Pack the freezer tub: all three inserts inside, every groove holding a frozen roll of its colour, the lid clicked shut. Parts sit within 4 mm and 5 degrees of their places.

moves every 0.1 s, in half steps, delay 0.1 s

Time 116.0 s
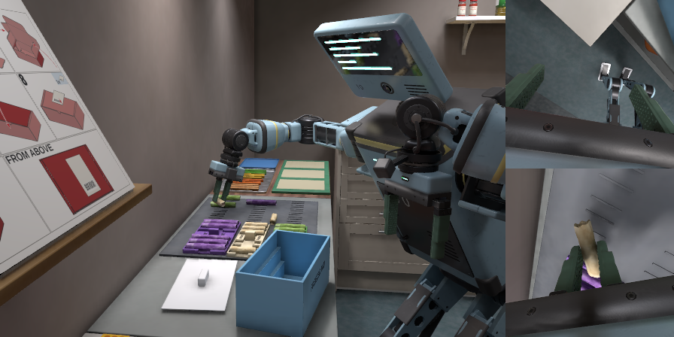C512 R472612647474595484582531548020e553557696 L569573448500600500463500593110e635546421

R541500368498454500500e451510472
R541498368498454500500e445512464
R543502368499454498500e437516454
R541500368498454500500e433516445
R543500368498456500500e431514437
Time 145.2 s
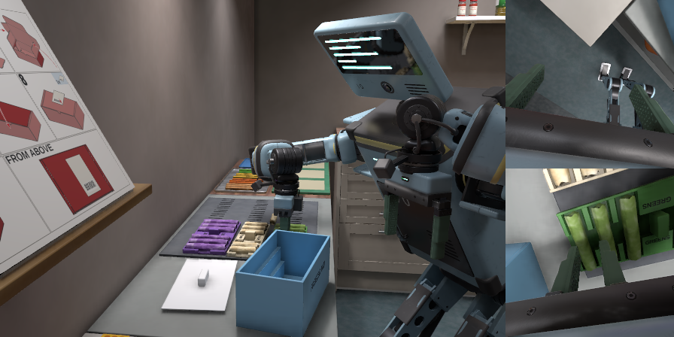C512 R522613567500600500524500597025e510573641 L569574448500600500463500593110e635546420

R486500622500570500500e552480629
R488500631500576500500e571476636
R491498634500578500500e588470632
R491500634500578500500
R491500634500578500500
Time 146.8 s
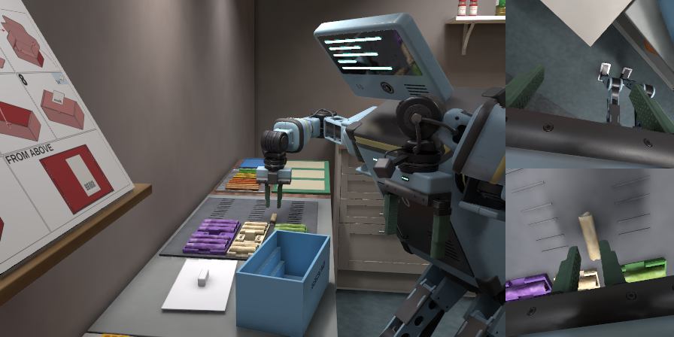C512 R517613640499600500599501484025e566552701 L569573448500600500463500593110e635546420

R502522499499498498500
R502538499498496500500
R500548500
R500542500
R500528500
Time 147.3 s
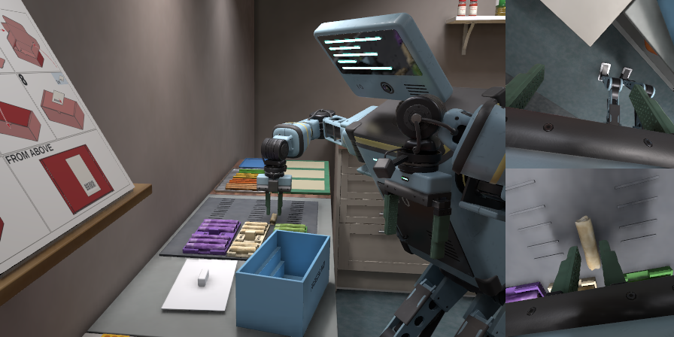C512 R518621640500600499599500486025e565552701 L569573448500600500463500593110e635546420

R500514500
R500504500
hold
hold
R500500500500500500494
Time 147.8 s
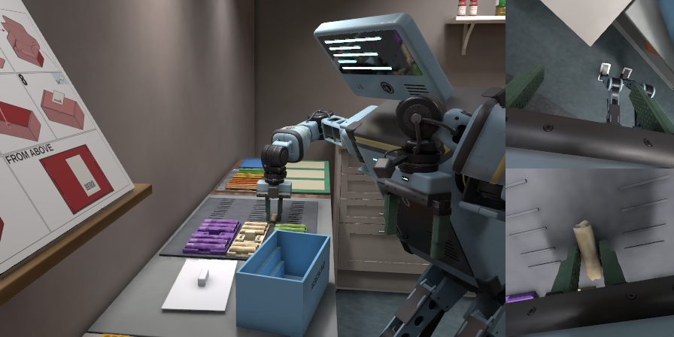C512 R518625640499600499599501486025e564552700 L569573448500600500463500593110e635546420

hold
hold
hold
R500484500
R499464498500498500500
R496448491500492500500
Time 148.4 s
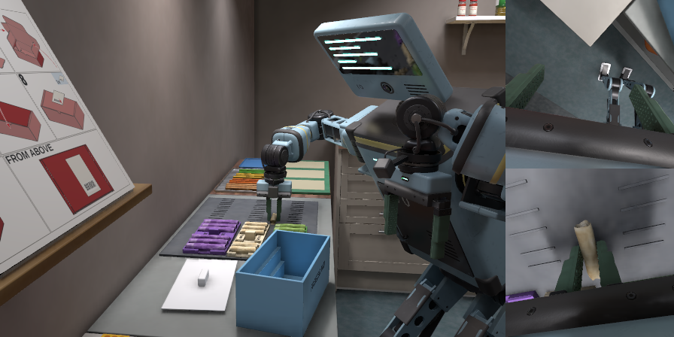C512 R518624640499600499599500486020e565552700 L569573448500600500463500593110e635546420

R491442475500480500500
R480460446500456500500
R468484417500434500500
R459498396500418498500
R455500385500408498500e377550420
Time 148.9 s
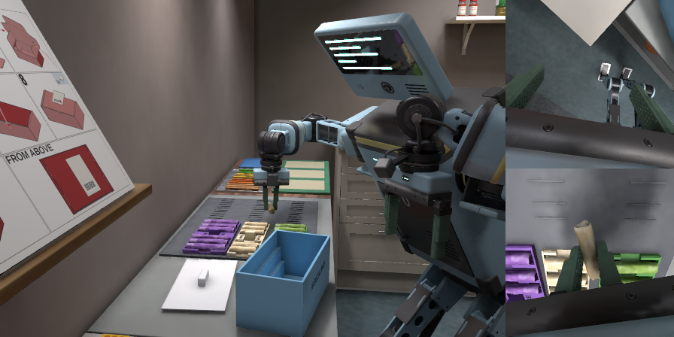C512 R514612629499600499598501517020e554556696 L569573448500600500463500593110e635546420

R456500381500404500500e386540410
R458502381500404500500e398530402
R461504386500408500500
R463504397500416502500
R473512424500438502500
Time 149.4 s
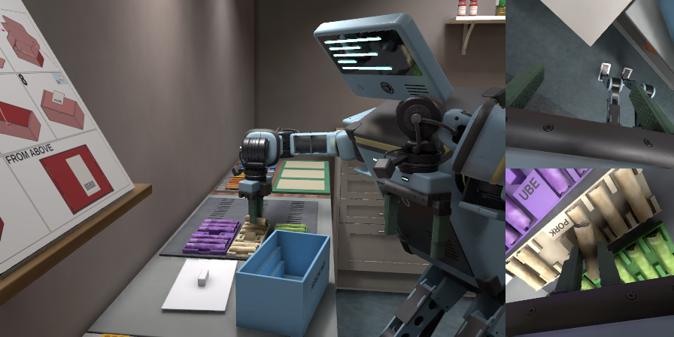C512 R502613597501600499549500587020e524567671 L569574448500600500463500593110e635546420

R484518453500460500500
R492514480500480500500
hold
hold
hold
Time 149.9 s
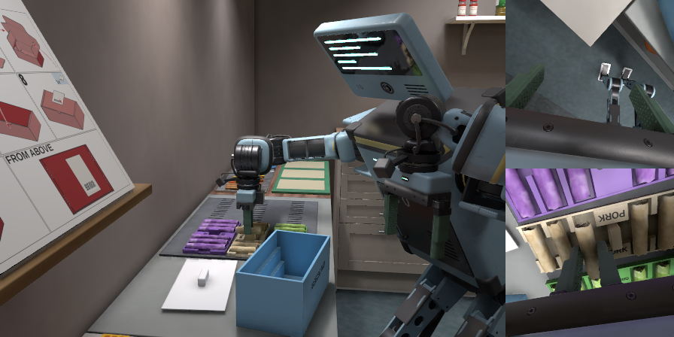C512 R498615585500600500517500599020e517570660 L569573448500600500463500593110e635546420

hold
R498508500
R499516498
R499528498
R498534500500500502500
R500530500
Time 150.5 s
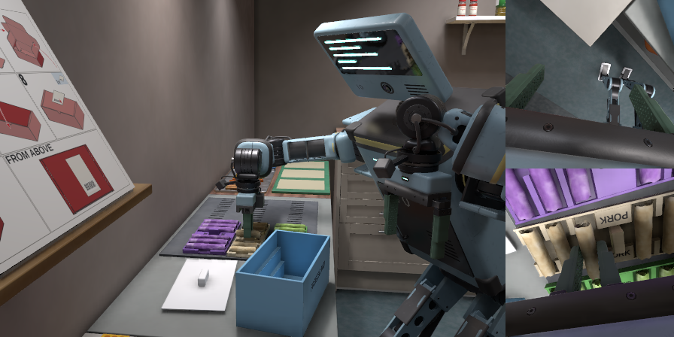C512 R497619585500600500517500599020e517572660 L569573448500600500463500593110e635546420

R500520500
R500510500
hold
hold
R500500500500500500505
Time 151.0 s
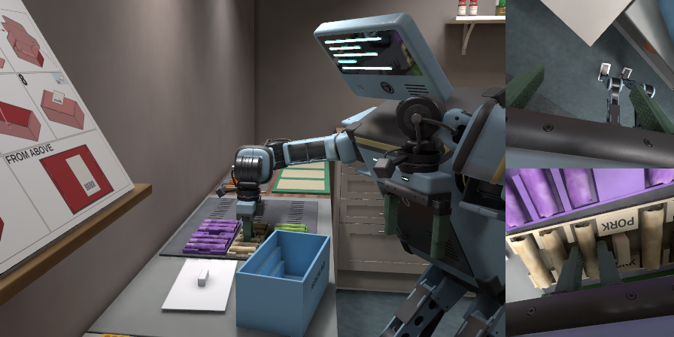C512 R497623585500600499517501599020e518574660 L569573448500600500463500593110e635546420

hold
hold
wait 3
R500480500
R500460502
R503448515
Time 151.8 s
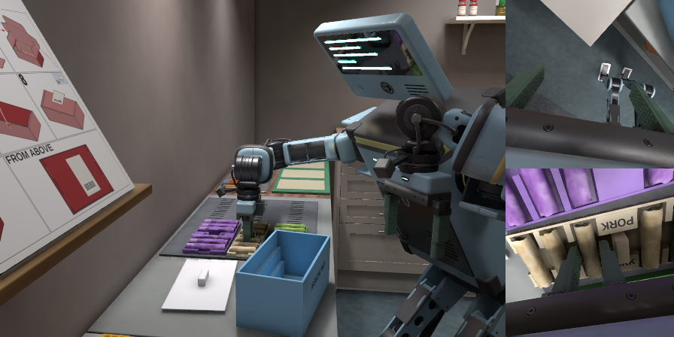C512 R497622585500600499517501599025e518573660 L569573448500600500463500593110e635546420

R505446530
R507466541
R505488542500502500500
R504500528
hold
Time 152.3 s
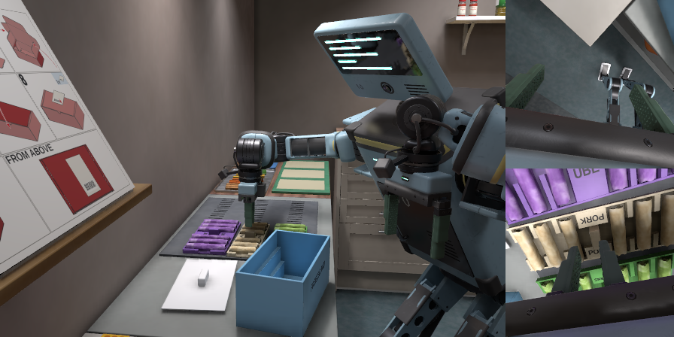C512 R498612593499600499517501598025e521568667 L569573448500600500463500593110e635546420

hold
hold
R500508500500498500496e500496500
R500520500e501500502
R500534500e503508503
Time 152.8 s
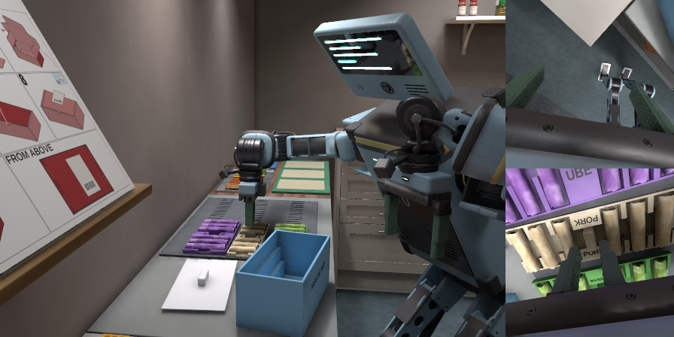C512 R499613594500600499517501599025e522568668 L569573448500600500463500593110e635546420

R500544500
R500538500
R502526500
R500512500
hold
